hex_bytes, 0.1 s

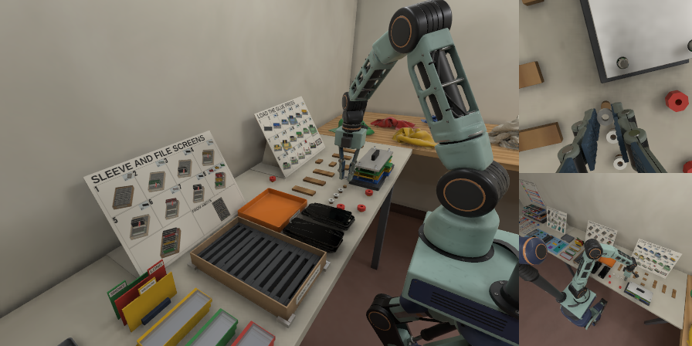R 312 483 947, 0 100 1, 82 1 -57, 19. Base. Camera 1360, -2 44 90, 100 5 0

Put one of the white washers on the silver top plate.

84C8166CB800800800E56800800800
